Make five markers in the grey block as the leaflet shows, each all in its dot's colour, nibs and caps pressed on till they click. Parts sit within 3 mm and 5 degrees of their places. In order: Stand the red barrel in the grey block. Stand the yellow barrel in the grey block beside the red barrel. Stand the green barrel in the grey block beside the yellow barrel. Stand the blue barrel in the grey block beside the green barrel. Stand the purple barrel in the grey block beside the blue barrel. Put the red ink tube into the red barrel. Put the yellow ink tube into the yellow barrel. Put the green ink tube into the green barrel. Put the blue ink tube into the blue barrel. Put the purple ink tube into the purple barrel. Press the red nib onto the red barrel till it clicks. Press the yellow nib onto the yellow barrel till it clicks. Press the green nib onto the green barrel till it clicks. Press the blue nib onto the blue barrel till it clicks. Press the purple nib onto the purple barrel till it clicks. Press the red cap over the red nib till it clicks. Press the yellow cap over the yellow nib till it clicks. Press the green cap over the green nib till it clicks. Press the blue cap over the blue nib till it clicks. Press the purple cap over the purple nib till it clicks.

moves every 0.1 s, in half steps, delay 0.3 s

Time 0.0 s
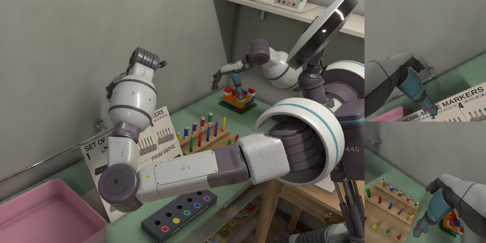C533 R561699627499600500423500564119t521486652i530630654m506630655e676707633 L456686562501600500577499436119t522514652i530370654m506370654e469685443

hold
R500494500 L500494500
R500482500e500484500 L500482500e507502510
R500466500e502468498 L500464500e513496515
R500454500502500502500e504454496 L500452500502500502500e513482515
R500446500e500452500 L502444500e513474517
R500442500e496450500 L502442498e511468517
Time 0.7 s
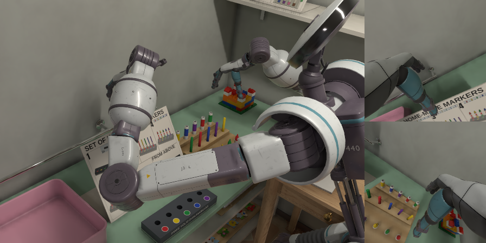C533 R561696627499600500423499564119t521486652i530630654m506630655e676706633 L456683562501600500577499436119t522514652i530370654m506370654e470685444

R500450500e500452496 L500450500e511464511
R500454500500500500500e504452494 L498454500e512462507
R500456500e506452494 L500456500e514462505
R500458500e508452493 L502456500500500502500e514460503
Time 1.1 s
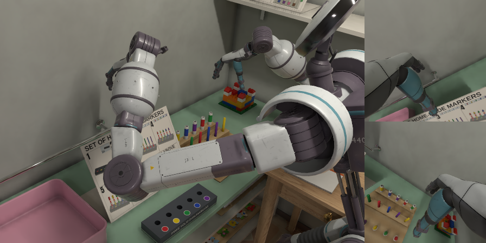C533 R561683627498600501423498564119t521486652i530630654m506630655e675695633 L456670562500600501577501436119t522514652i530370654m506370654e472679447

R500458500e509454491 L500456500e516460501
R500458500e509452489 L500458500e518460499
R500458500e511452487 L500460500e520460501
R500464498e511454485 L500466500e524466502
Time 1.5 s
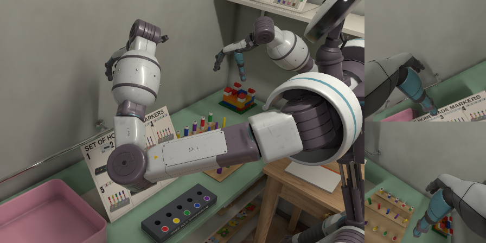C533 R561674627498600501423498564119t521486652i530630654m506630655e676685632 L456660562499600501577501436119t522514652i530370654m506370654e475671448

R500476498e515458483 L500478500e528470500
R502492500498500498500e515470481 L500496500498500498500e528482498
R502506500 L500512500e520502503
R500510500 L500514502498500498500e508512504
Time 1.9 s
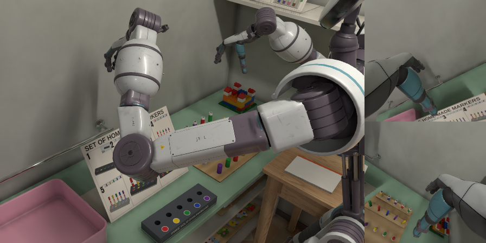C533 R561665627498600501423498564119t521486652i530630654m506630655e678674629 L456652562499600501577501436119t522514652i530370654m506370654e480662449

R498504502 L498506502
hold
hold
hold
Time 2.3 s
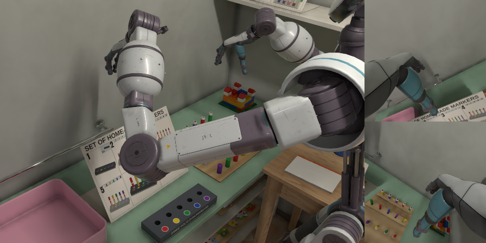C533 R561667627500600500423500564119t521486652i530630654m506630655e681671626 L456655562501600499577498436119t522514652i530370654m506370654e484662449

B495504500
B487510500
B478516500
B470522500
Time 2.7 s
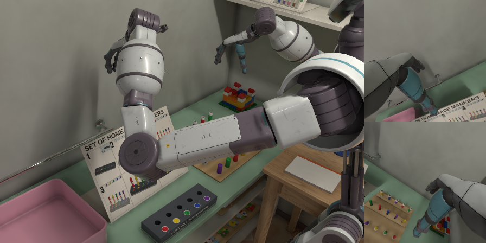C533 R561666627499600500423499564119t521486652i530630654m506630655e680671626 L456653562501600499577499436119t522514652i530370654m506370654e484661449

B463527501
B458531501
B456533500
B454534500
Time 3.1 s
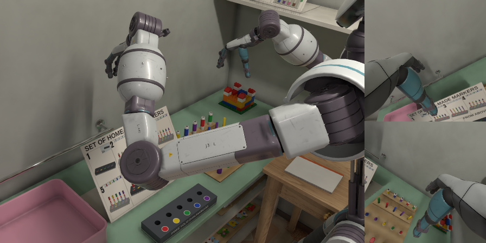C533 R564666615499600500423500564119t521486652i530630654m506630655e683671616 L459654550501600499577499436119t522514652i530370654m506370654e486661439

B454534500
B455533501
B459530501
B464527500
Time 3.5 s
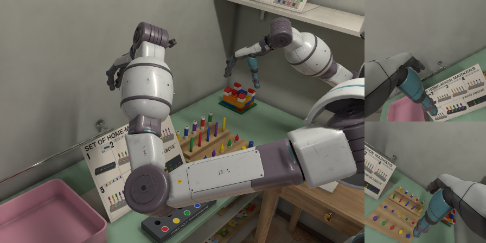C533 R570666590499600500423499564119t521486652i530630654m506630655e688671593 L465653525501600499577499436119t522514652i530370654m506370654e492661415

B470522500
B477517500
B485511500
hold
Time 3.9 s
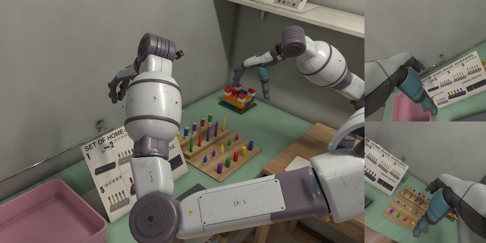C533 R575665568499600500423499564119t521486652i530630654m506630655e693671571 L470653503501600500577499436119t522514652i530370654m506370654e498661393

hold
hold
hold
hold
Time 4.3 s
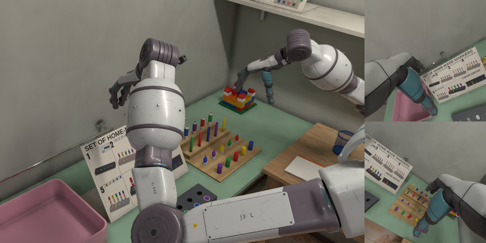C533 R577665562499600501423499564119t521486652i530630654m506630655e696671562 L472653497501600500577499436119t522514652i530370654m506370654e500661384

hold
hold
hold
hold
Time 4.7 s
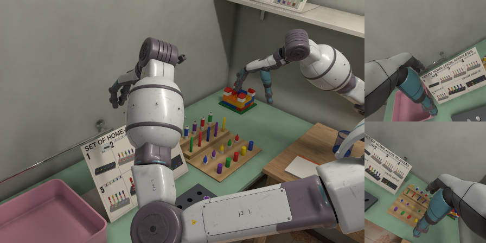C533 R577666563499600500423499564119t521486652i530630654m506630655e696671563 L472653498501600499577499436119t522514652i530370654m506370654e500661385

hold
hold
Ri499500500m500494500
Ri496500500m500465495
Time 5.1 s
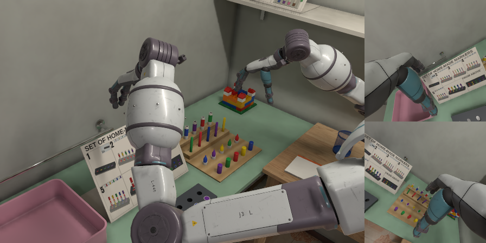C533 R577666563499600500423499564119t521486652i530630654m506630655e696671563 L472653498501600499577499436119t522514652i530370654m506370654e500661385

Ri494500499m501435470
Ri493500499m502438449
Rm503464448
R500500500m502488468
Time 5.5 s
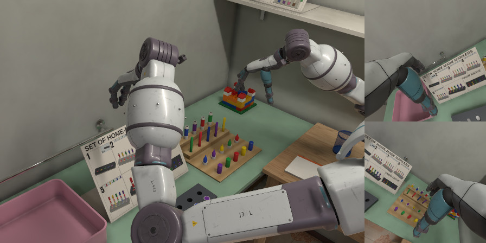C533 R577665563499600500423499564111t521486652i527629654m506606652e696671563 L472653498501600500577499436119t522514652i530370654m506370654e500661385

Rm501497488
Rm500499496
hold
hold
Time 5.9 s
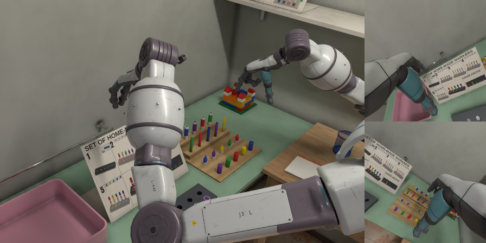C533 R577666563499600500423499564085t521486652i522630653m508555595e696671563 L472653498501600500577499436119t522514652i530370654m506370654e500661385

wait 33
R493508510t500503501i500490502 L493498490
R487518521t500506501i500486502 L483496479
R480530535t500509501i500485501 L470494464
R473538546t500510500i500488500 L459490451
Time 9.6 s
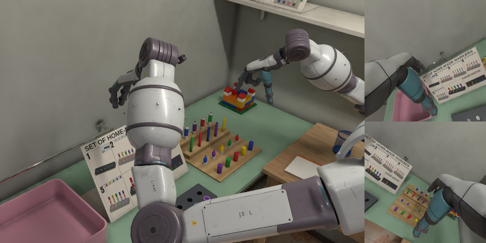C533 R576666563499600500423499564085t521486652i522629653m508554593e696671563 L472653498501600500577499436119t522514652i530370654m506370654e500661385

R471542552500502500500t500510500i500490500 L454488443
R469542552500504500500t500511500i500490500 L452486441
R469544552502506500500t500511500i500490500 L454488443
R471542552502506500500t500511500i500489500 L457488449
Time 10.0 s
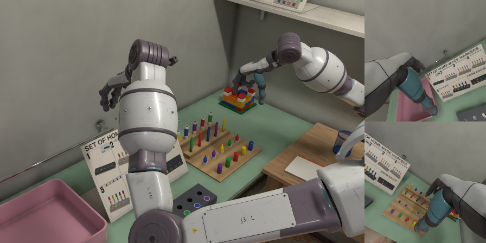C533 R572673572499600500423500564064t522497653i522610654m508554593e695672562 L464651489501600500577499436119t522514652i530370654m506370654e499660379

R471542552502508502500t500511500i500489500 L468492460
R469542552502508502500t500511500i500495500 L480494473
R471544552502508500500t500511500i500496500 L489498487
R471544554502510500500t500502500i500496500
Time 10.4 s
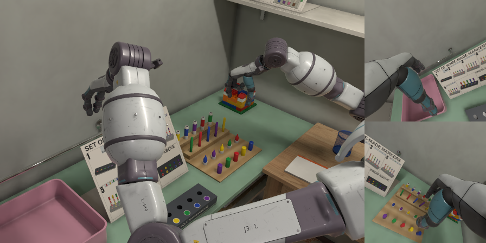C533 R565682583500600499426500567044t522511653i522597654m508554593e691675561 L455649477501600500577499436119t522514652i530370654m506370654e499658369

R469546554502510500500t501514498i502481497m500500497
R469544552500510500500t499500500i500499500m500500501
R469542552502510500500t500502500m500500501
R471542552502510500500
